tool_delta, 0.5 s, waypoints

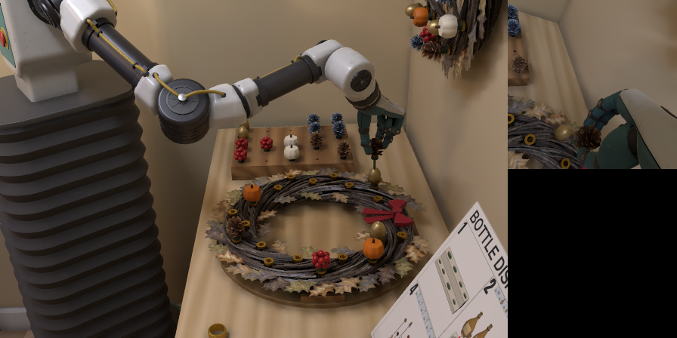R 224 582 1160, 0 100 0, 73 0 68, 27, tips 16 26 124, 24 67 125, 6 69 125, -10 42 56, -22 42 51. Base. Camera 721, -3 47 88, 100 6 0

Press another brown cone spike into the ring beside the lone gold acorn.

R477483534500500500485t501517495i499493498m500490497r500500501l500500500 B500500500
